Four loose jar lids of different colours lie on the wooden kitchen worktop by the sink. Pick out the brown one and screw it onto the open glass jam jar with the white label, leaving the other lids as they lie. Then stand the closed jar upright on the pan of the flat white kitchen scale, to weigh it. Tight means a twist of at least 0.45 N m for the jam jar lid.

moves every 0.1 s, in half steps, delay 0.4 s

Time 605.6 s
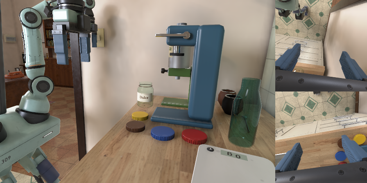C514 R456510376500600500528500596094e386478366 L431499510500600500528500596094e372467474

hold
R504504501500490500500 L506506495497492497500
R511508505500474500500 L512512487493480494500
R521516508499450498500 L524526474486462485500
R530524513499428498500 L538538463479444479500
R535530515499412496500 L549548454472430475500
R539534516499404498500 L554550449466422473500
R541534516499402498500 L559552448462420474500e488502455
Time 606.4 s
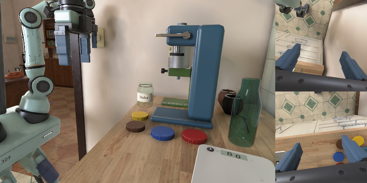C514 R457511376500600500515500599094e388478366 L433501508504600496518503598094e371467473

R541536516497402497500 L559552448457420477500e493504454
R541536516497402495500 L560552451452420480500
R539538518497400495500 L560550451447424482500
R539538516497400497500 L562550451442426485500
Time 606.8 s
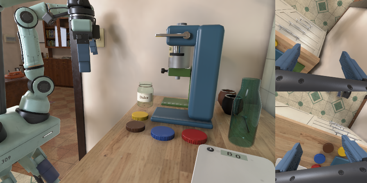C514 R464517379502600500460501592094e392481366 L442509499524596484476522594094e368467466

R539540518495400496500 L564548452439430486500
R541542516495402496500 L563548454436432490500
R541542516495402496500 L563548454431438492500e515498506
R539542516495402496500 L563548456426442495500
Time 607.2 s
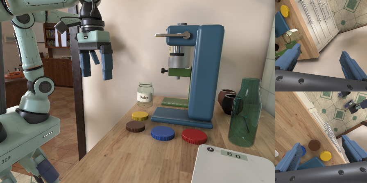C514 R471523382505600500415504552094e397484367 L453518490544585471441552562094e368468461

R541544516493402496500 L567548457424444497500
R541544518493402496500 L566548459421448498500
R541546518493402496500 L567548457419454499500
R539548516493402496500 L568546459416458501500
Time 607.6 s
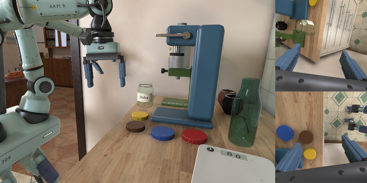C514 R478531385506600500400506495094e403489367 L464527482562568461429570510094e370468462

R539550516491402495500 L570546460416462503500e574506582
R541550516491402495500 L569546462413468504500
R541550516491402495500 L567544463413474504500
R539548516491408495500 L563540469418482503500
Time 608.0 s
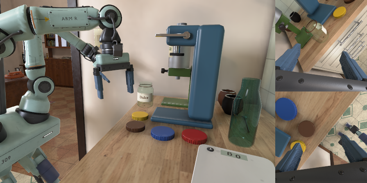C514 R485539388508600500421507439094e409494368 L476535475575546453434561455094e377467473

R533544516490416497500 L556534473429486502500
R526534512492432498500 L544526479445490503500
R519526508494450498500 L529518486460492501500
R512514503497472497500 L517510492477494502500
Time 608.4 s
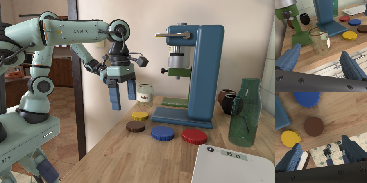C514 R492548390511599501468504405094e415500369 L488543469583523449444525421094e394471488

L507506496
R500502500500496500500
R500500500
L500500500
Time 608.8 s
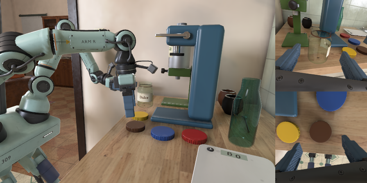C514 R496553392512599500502500400094e418504370 L494547466585510449448501414094e405478497

hold
R500500500500500500490
R502508499 L509504496
R506520500499500504500 L522510488
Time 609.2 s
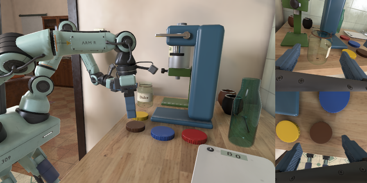C514 R496553392512599501504500400094e418504370 L495548465585509449449500414094e406478497

R511538499500500508500 L545518476
R515552500499500512500 L562522466
R515554498499500512500 L572524461
R513550500499500510500 L570520460
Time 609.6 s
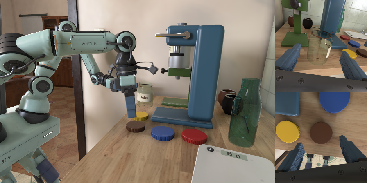C514 R497554392511599501504500400084e419505371 L496548465585509449449500414094e407479498

R509542498 L565514463
R506534500 L561510464
R502522499 L553508468
R502512501 L541506474
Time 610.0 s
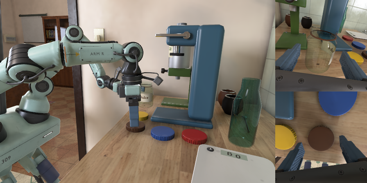C514 R499563392504600500504500400084e424513375 L507552458585509449449500414094e416485501

L525502484
hold
hold
hold
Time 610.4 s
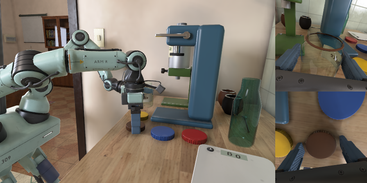C514 R500568392503600500504500400084e425515375 L517554453585509449449500414094e423490501

R500500500500500500460 L500500500498500499460
R500500500500500500460 L500500500498500499460
R500500500500500500460 L500502500500500500460
R500500500500500500490 L500502500500500500490
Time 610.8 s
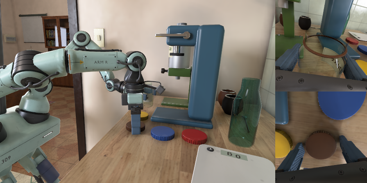C514 R500568392504600500504500400084e425515375 L519554452585509449449500414094e424491501

R500498500500500500490 L499498502500500500490
R498486499501500498490 L494480505500500500490
R496472501501500496500 L490462507
R492458500500500494500 L488452507
R492452500500500492500 L488458505
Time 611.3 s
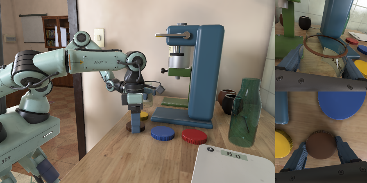C514 R500568392504600500504500400067e425515375 L519554452585509449449500414081e424491501

R494458500 L495474503
R496470501501500496500 L498486501
R498484501
R498494499 L500498500
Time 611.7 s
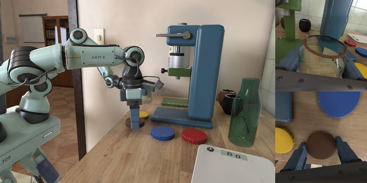C514 R499562392507600500504500400067e423511373 L517547453585509449449500414081e419486499

hold
hold
hold
R498484499502500494500 L495498482501504498500
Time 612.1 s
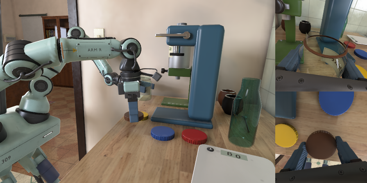C514 R498558392508600501504500400067e421509373 L516546453585509449449500414081e418485499

R494464498503500488500 L487498459501508496500
R487434496508502479500 L477498422502516494500
R480412496510502474500 L468496397502520494500
R476394495511502468500 L463496379502524492500e523512492
R476388497511500468500 L460496374502524492500
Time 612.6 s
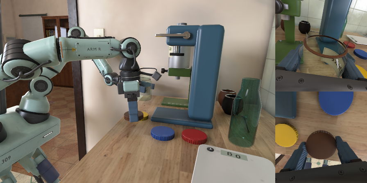C514 R498556392511599501504501400067e420506371 L516545450584509447447501415081e418485499

R473394494510500474500e432446463 L458496371502526492500
R469408493507500483500 L458496371500526492500
R467432490505500491500 L458496371502526492500
R469458491 L458496371502526492500
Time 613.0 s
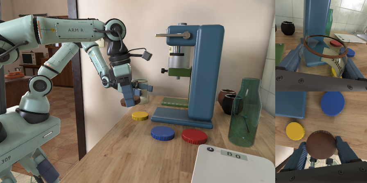C514 R494539391529595507504506400067e407494363 L510545431577506437437504423081e422487497

R475482493 L458496371503526490500
R483496495 L459500376502524492500
R487504494 L464500389502522492500
R491508495 L469500407502518494500
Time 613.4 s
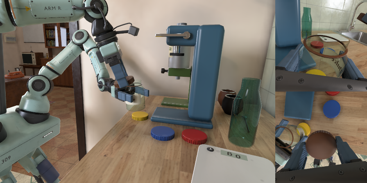C514 R489525390537592510504509401067e398487359 L502544408567503425425508434081e428490493

R491510495 L476502433501514496500
R493510496 L482502453501510496500
R494508498 L491500474
Le506508502
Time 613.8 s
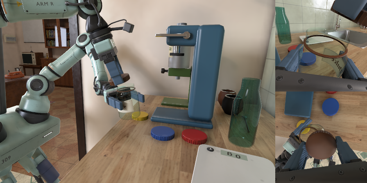C514 R486525389536593510504509401067e395486358 L496544388556501417418513445081e435495486

hold
hold
hold
R501506498498500499500
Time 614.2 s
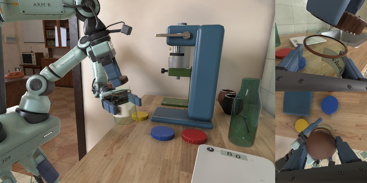C514 R485527388536593511504510401067e394485357 L494544381552501415415515449081e437497484

R503514497
R503516497
R502514499
R504512501 L500500500
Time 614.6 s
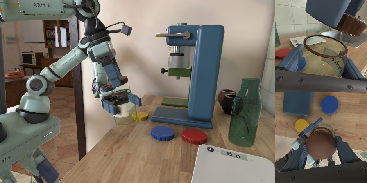C514 R485527388536593510504509401067e394485357 L494545381552501415415515449081e438497484

R505510504
R511506505
R512502508497502503500
R512500508493502510500
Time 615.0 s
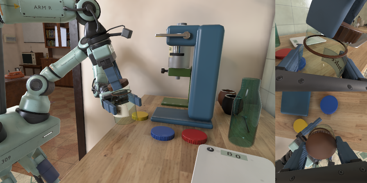C514 R486529388537593510504509400067e394486357 L494545382552501415416515449081e438497484

R509502505489502518500
R506504502486502521500
R502504499486502521500
R499506498490502514500
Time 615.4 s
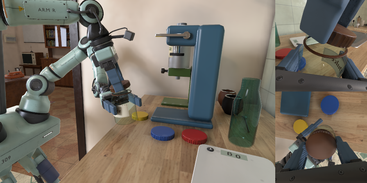C514 R487530389534594508503507400067e398488359 L494545382552501415416514448081e438497484

R497506495
R497506495
hold
hold
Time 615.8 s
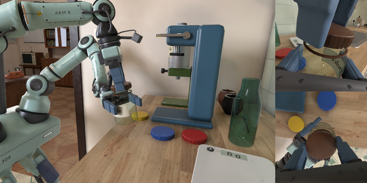C514 R488531389522598500502500400067e406492365 L494545382552501415415514448081e438497484

hold
R500504500502516501500
R500506500506536500500
R500506500511562499500
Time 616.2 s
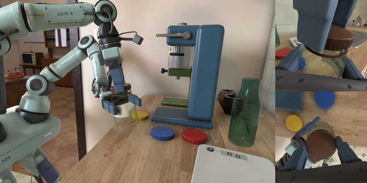C514 R487532389521598500502499400067e406492365 L494545381552501415416514448081e438497484

R502502499515582498500
R501502498519604499500
R501502498523620500500
R501502498525630501500
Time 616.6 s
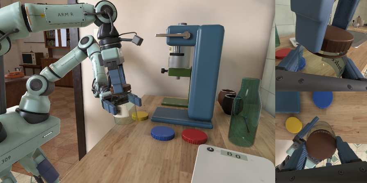C514 R487533389521598499484503401067e406491365 L494545381552501415415515449081e438497484

R501502498527632502500
R502502499527632500500
R502502501527632500500
R502502501528632498500
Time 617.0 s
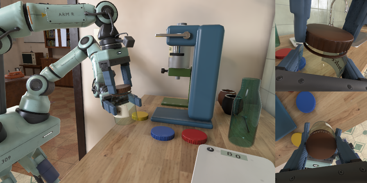C514 R487533389520598498426513434067e406491368 L494545381552501415415515449081e438497484

R502502501526632497500
R502502501526632495500
R502502501524634495500
R502502501524634495500
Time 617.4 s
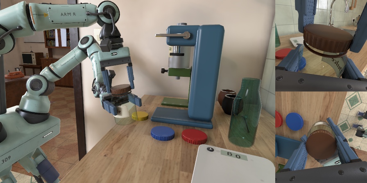C514 R487533389517599498402517510067e406490370 L494545381552501415416516449081e438497484

R502502499523634494500
R502502499522634496500
R502502499522634496500
R504502499522634496500
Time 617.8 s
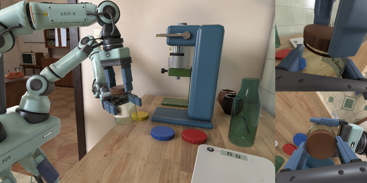C514 R487533389516599500441510580067e406489372 L494545381552500415416516449081e438498484

R502502499522632496500
R502502499521632498500
R502502499521628498500
R502502499517602499500
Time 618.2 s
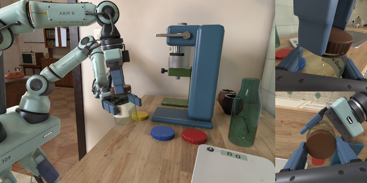C514 R487533389517599500517497598067e405488374 L494545381552500415415515449081e438498484

R502502499511572499500
R502502499507550498500
R501502498504540499500
R501502498504538499500
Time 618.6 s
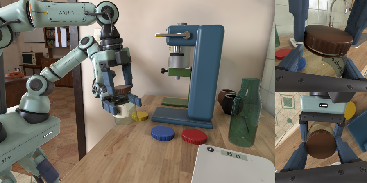C514 R487533389517598500580486559067e404487376 L494545381552500415415515449081e438498484

R501502498504538499500
R502502499505540497500
R502502499505540497500
R502502499504534499500
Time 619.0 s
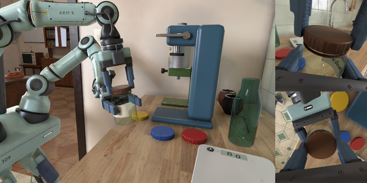C514 R487533389517599500593484534067e404487377 L494545381552500414415514449081e438498484

R502502499502524499500
R500500500498492499500 L500500500500500500500
hold
hold
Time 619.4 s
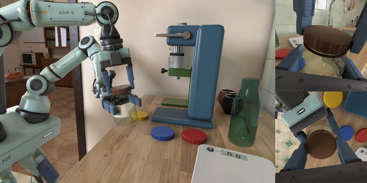C514 R487533389517598500598483513067e404486378 L494545381551501414415515450081e438498485

hold
hold
R500500500500494500517
hold
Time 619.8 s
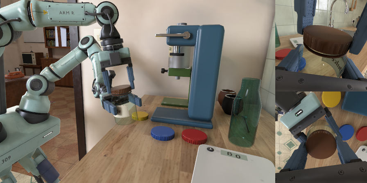C514 R487533389518598500597483514067e404486378 L494545381552500415416515448081e438498484

hold
hold
R499500502502500501500
R499500502511506505500 L498498499499500502500
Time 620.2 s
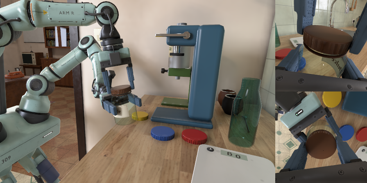C514 R487533389518598500597483515084e404486377 L493545381551501414415515450081e438498484

R499498502524516509500 L496498499498500506500
R499498502542528512500 L494498498497500512500
R499498502557542512500 L492498498496500515500
R499498502569552512500 L489498495494500519500
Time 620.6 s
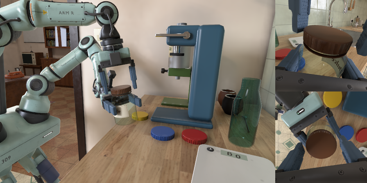C514 R487533389517599502597483515084e404487377 L494545381551501414415514450081e438498485

R501494504578560504500 L489498495492500521500
R503494503580566496500 L487498494491500522500
R503490503577572485500 L488498497491502524500
R504492501569572477500 L487496496493502525500
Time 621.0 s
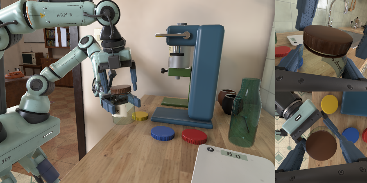C514 R487533390513595529599490489084e405489371 L492545381550503414414506450081e437497485

R504492501559570469500 L488496499493502523500
R504494499546562465500 L488494497494500519500
R501496496532552470500 L492496498496500515500
R502498494521540477500 L494498498497500512500
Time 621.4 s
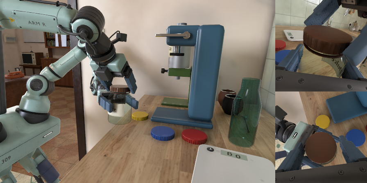C514 R488532390537572559585499447084e391483359 L490544380549506413414491450081e436496486

R501500496513526485500 L496498499498500508500
R501500498
R500500500501504496460
R500498500501500498460
